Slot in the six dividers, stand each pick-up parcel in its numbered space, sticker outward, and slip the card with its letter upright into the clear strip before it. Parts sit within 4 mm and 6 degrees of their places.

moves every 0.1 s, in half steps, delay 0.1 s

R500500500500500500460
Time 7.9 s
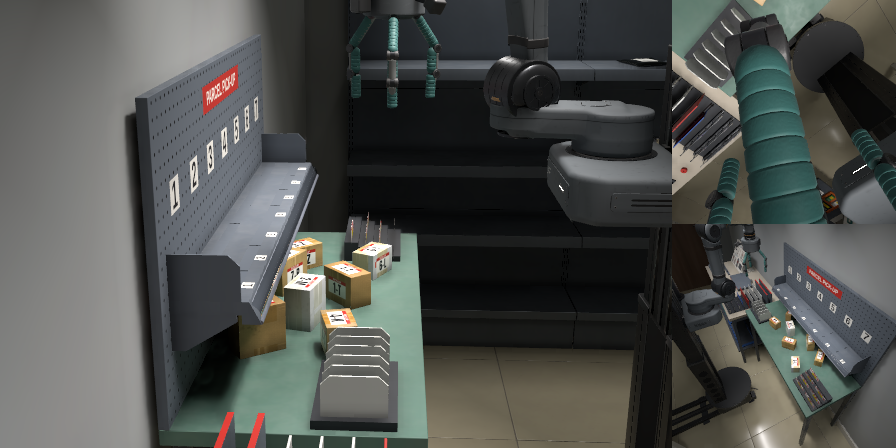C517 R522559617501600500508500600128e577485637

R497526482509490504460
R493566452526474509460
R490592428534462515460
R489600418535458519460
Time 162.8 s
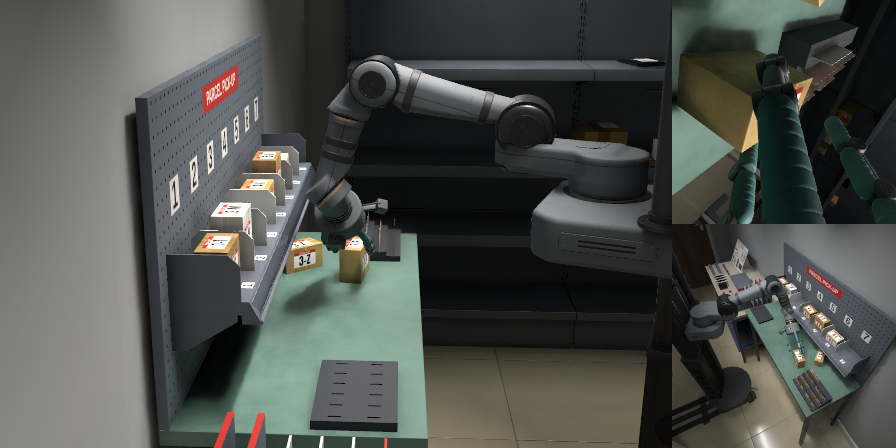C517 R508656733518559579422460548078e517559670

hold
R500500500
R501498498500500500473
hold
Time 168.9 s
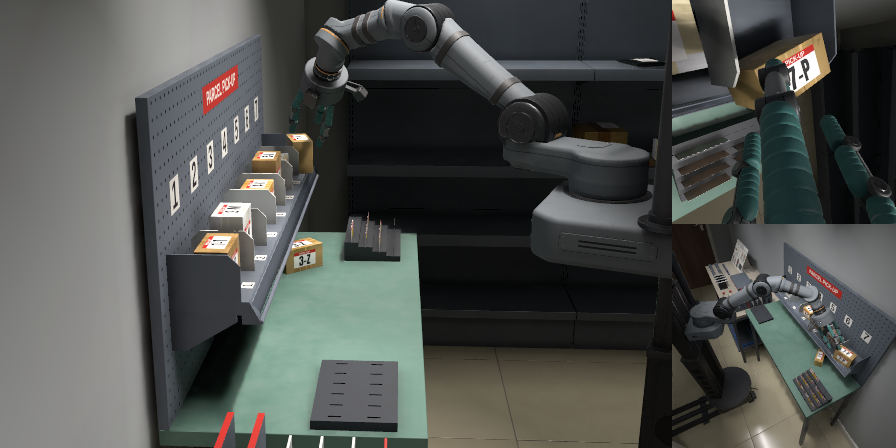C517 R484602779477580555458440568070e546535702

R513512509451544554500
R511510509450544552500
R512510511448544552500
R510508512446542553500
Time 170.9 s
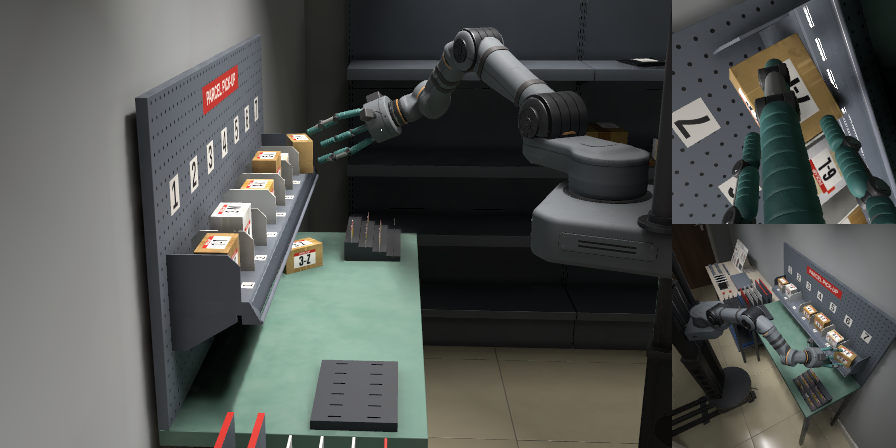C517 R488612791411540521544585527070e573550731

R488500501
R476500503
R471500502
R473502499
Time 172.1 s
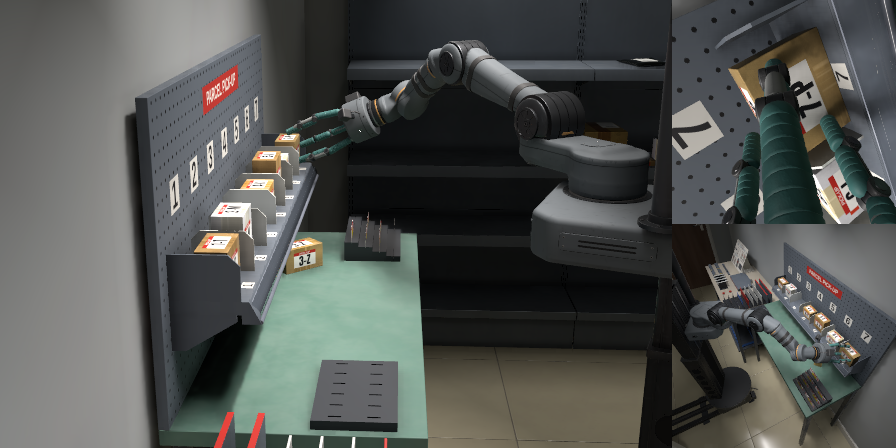C517 R475612791410540520544585528070e566556730

hold
R490500503
R484500502
R484502501
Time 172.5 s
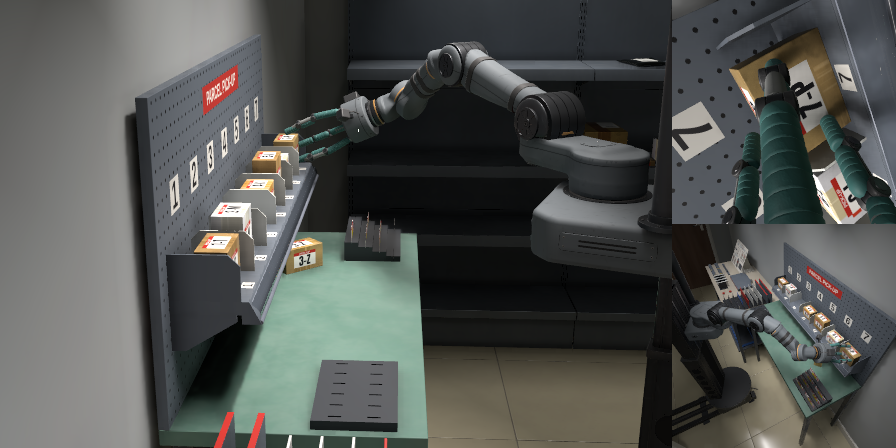C517 R473612791410539520544586528070e565558730

R488502501
hold
hold
R501500502
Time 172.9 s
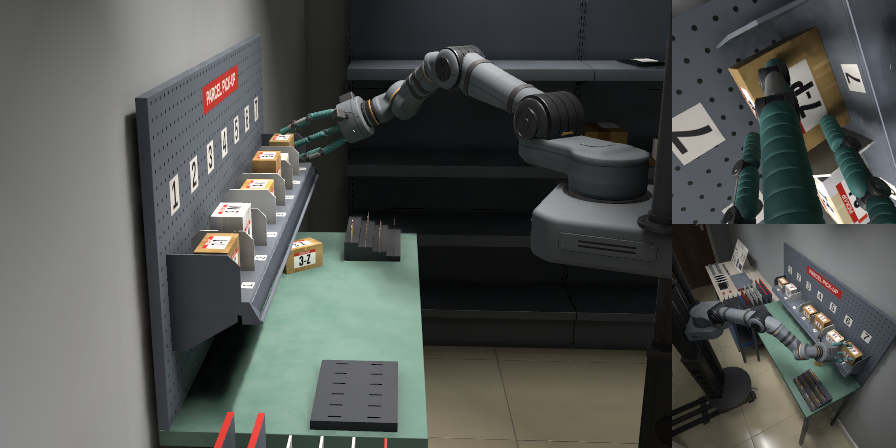C517 R471612791410539520544585528070e564559729

hold
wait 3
R526500497498498499523
R555502488495494497500
R575514472492488494500
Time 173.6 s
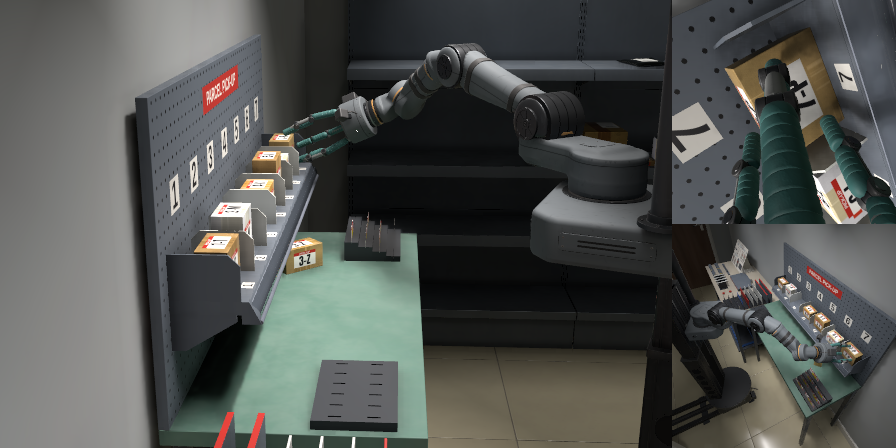C517 R477612790411541518544585527074e567556730

R580536452487482489500e552476516
R567564435484480486500
R556588426484478486500
R544596421484480486500
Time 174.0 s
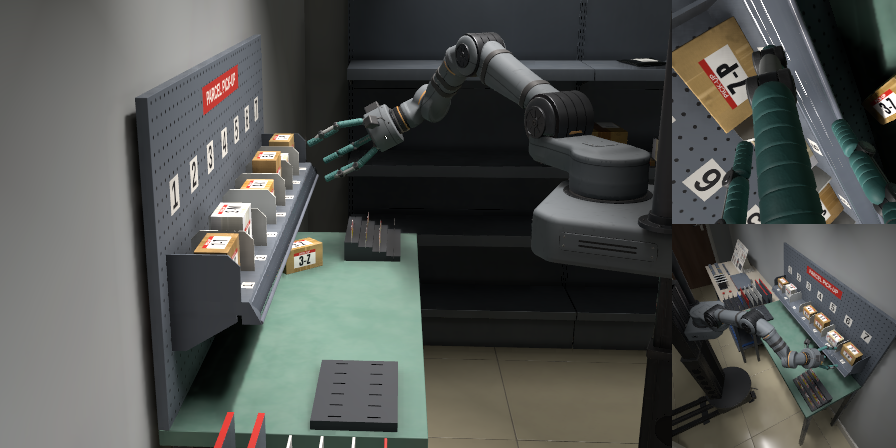C517 R492625778413549502548584524093e575554733

R538598423483482484500
R524594423484484486500
R510594426482488487500
R482576445482498488500
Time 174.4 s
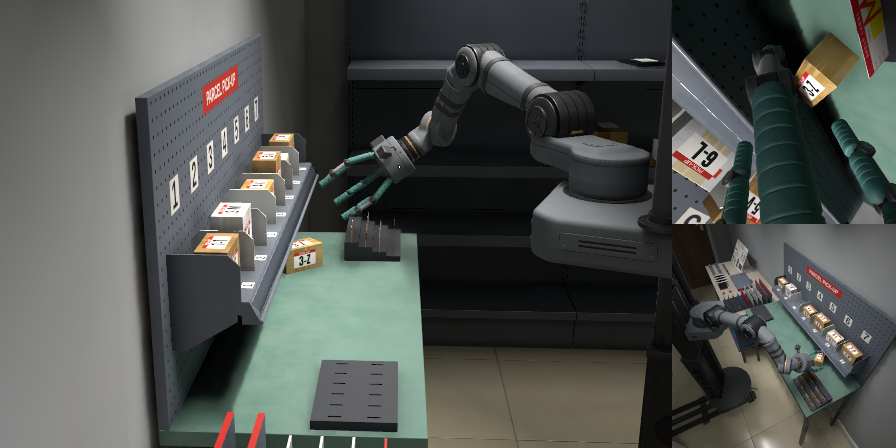C517 R497645762419557486554582519093e574561735

R462556463485506492500
R467534480490506495500
R481516493
hold
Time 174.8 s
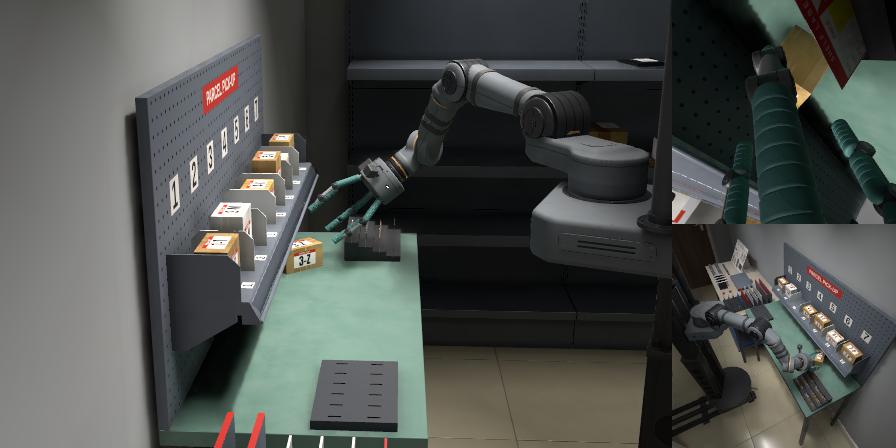C517 R491654757421559484558581511093e568567734

R498500501
hold
hold
R485512498
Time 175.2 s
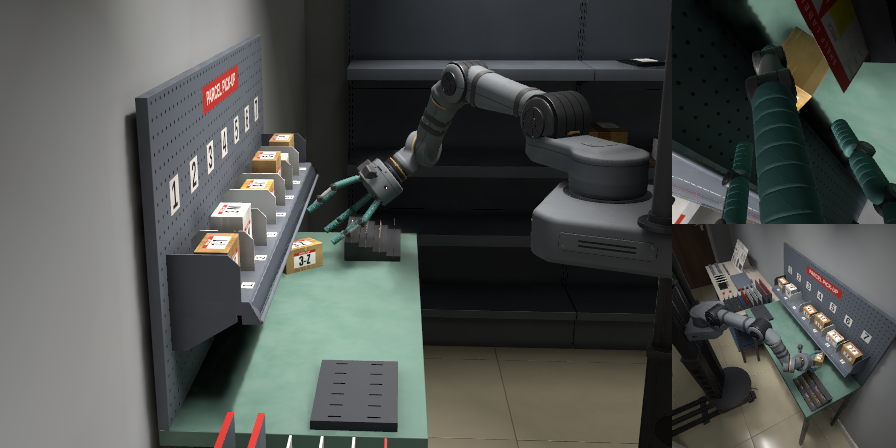C517 R491654757421559484558581511093e568567733

R472524496500502500500
R462530492
R463528494
R465526493
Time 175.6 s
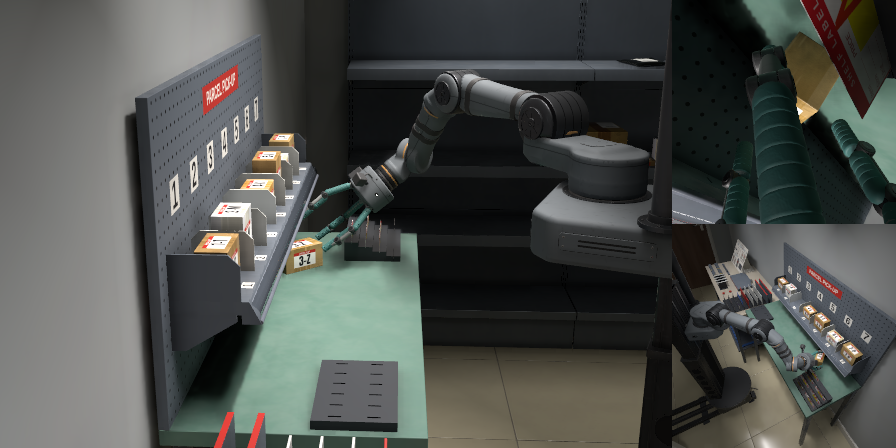C517 R483660755421559485558581510093e563574731

R467524495
R474520495
R482514497
R492506500
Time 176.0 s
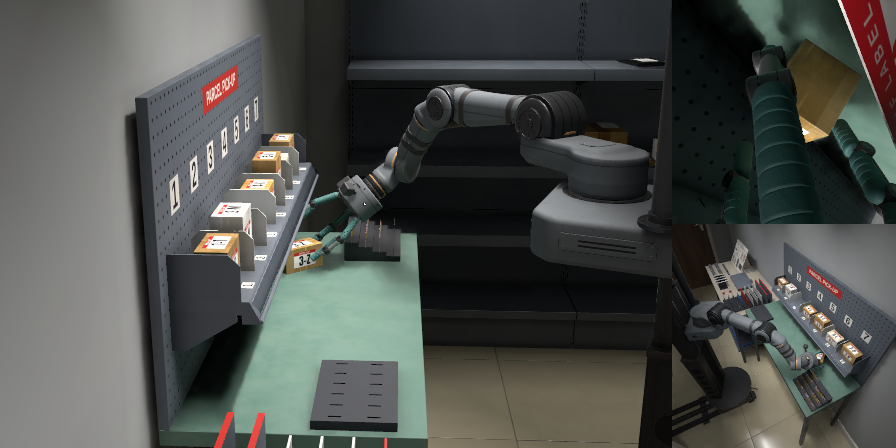C517 R477664754421559485558580510093e559581729

hold
hold
R500500500500500500482
hold
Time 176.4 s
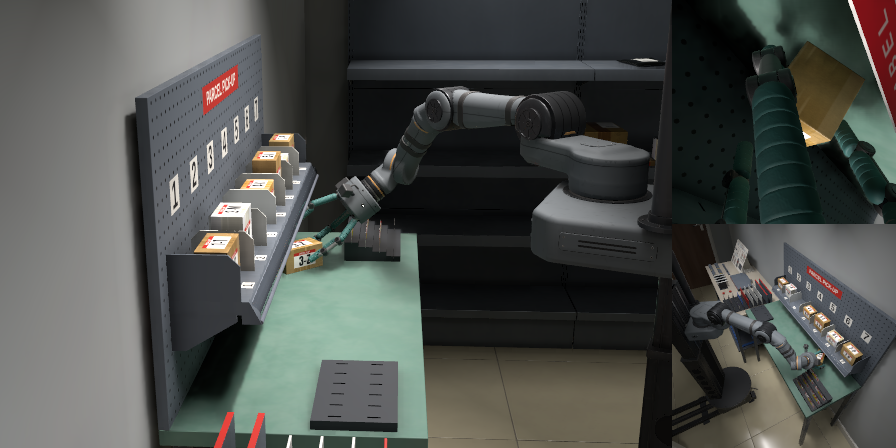C517 R477664754421559485558581510092e559581729

hold
hold
hold
hold
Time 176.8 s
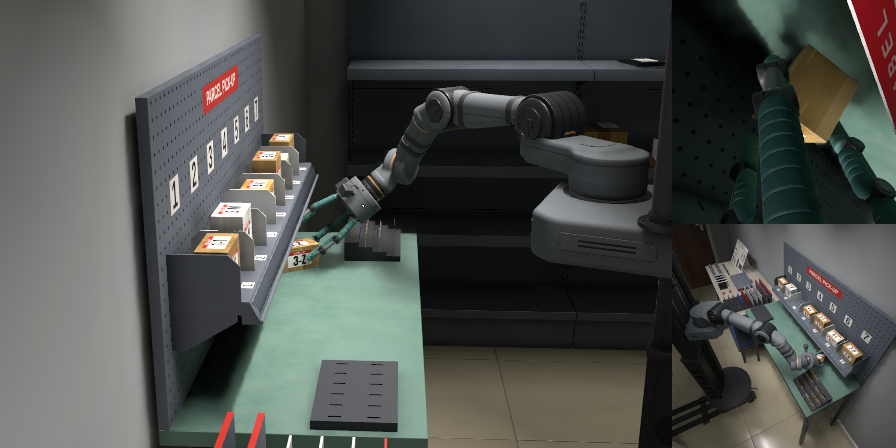C517 R477664754421559485558581510075e559581729

hold
hold
R500500500500500500493
hold
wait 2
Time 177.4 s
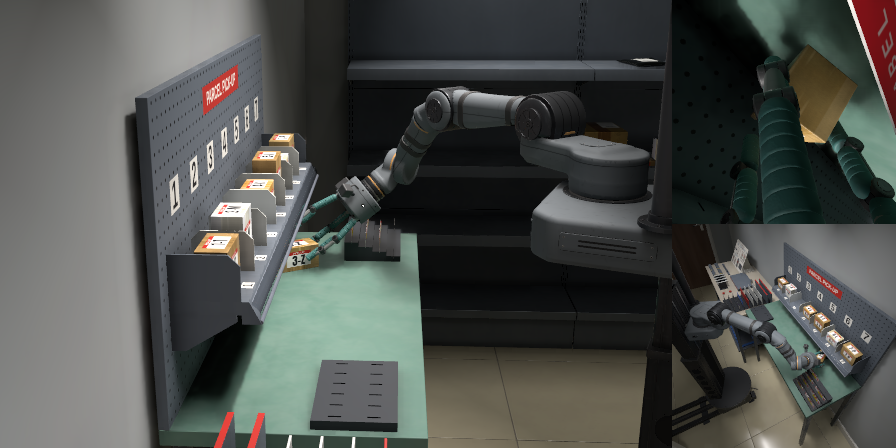C517 R477664754421559485558581510072e559581729

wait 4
R500500500500500500492
hold
hold
hold
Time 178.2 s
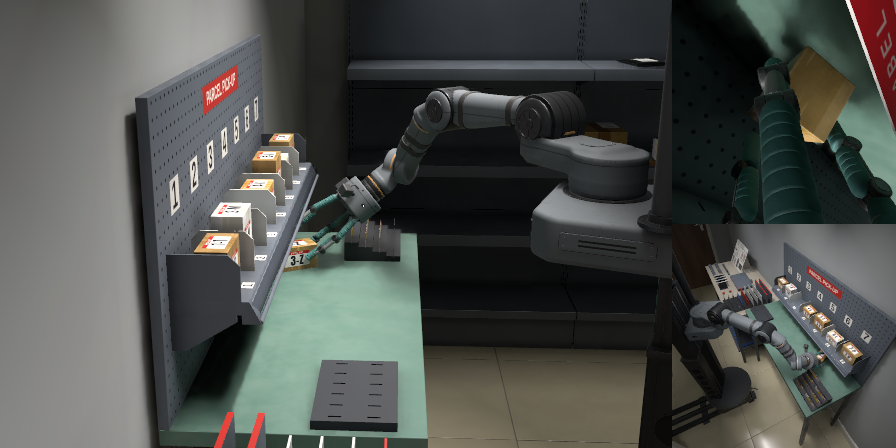C517 R478664754421559485558581510070e559581729

hold
R500500500501500502504
hold
R500500500500500500500
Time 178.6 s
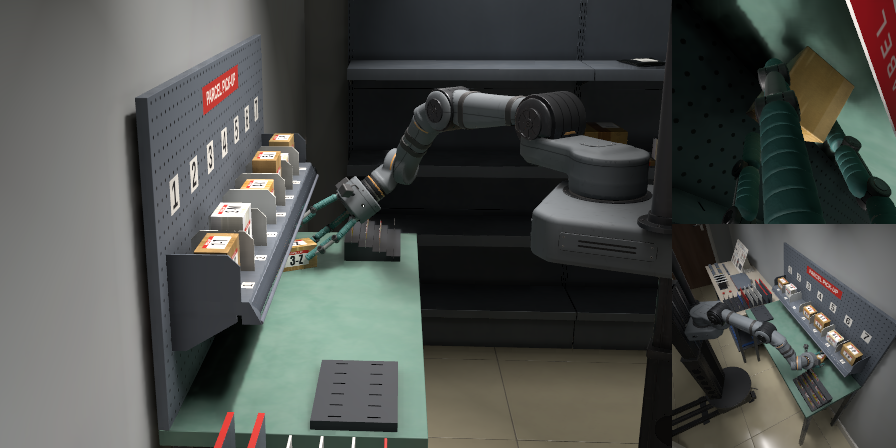C517 R477664754420559485558581510069e560581729

hold
hold
hold
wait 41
R500498485
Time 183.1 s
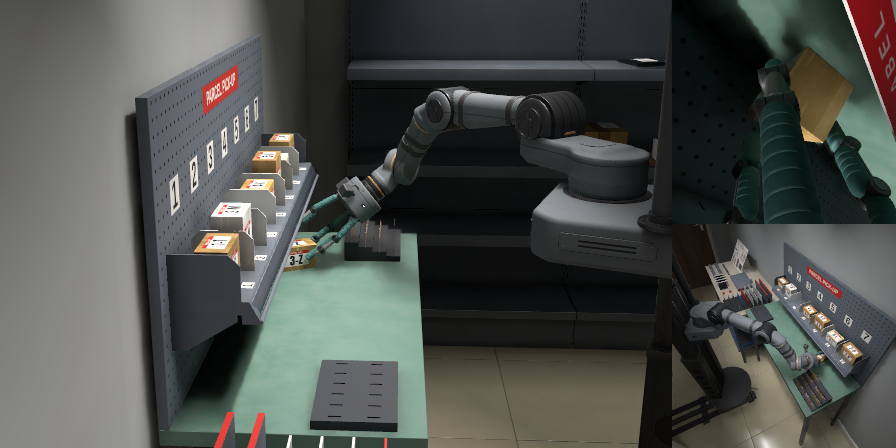C517 R478664754421559485558581510069e560581729

R500496471
R502496458
R509498452
R519498449
